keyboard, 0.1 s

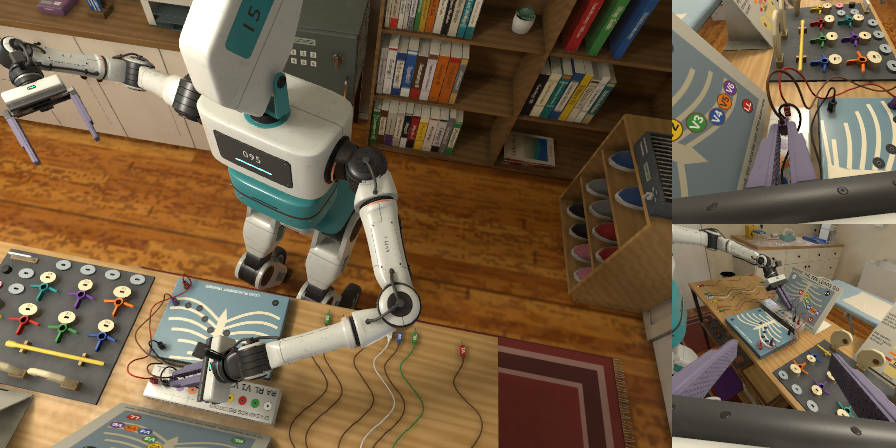R -630 793 711, 50 44 -74, -83 0 -56, 128. L -336 1031 230, -76 65 0, 0 -1 100, 11. Base. Camera 1145, 2 84 53, 100 -2 0

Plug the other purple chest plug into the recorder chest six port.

L> d1 f2 x11
